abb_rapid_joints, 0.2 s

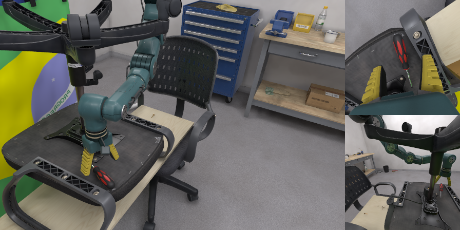R joints 74 30 13 51 0 -94 124, 79 -499 805, 0 1 -100, -31 -95 -1, 84. Torso joints 320. Base. Camera 529 -955 1425, -34 76 -55, 89 45 7
MoveAbsJ [74.3,29.9,13.4,50.7,0.1,-94.4,123.9], vmax, fine, tool0;
g_MoveTo 83.7;
Set_torso [319.9];
Set_base [0.0,0.0,0.0];

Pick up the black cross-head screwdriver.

MoveAbsJ [74.4,30.8,11.4,48.5,0.0,-90.8,123.1], vmax, fine, tool0;
g_MoveTo 49.0;
Set_base [0.0,-0.1,0.0];
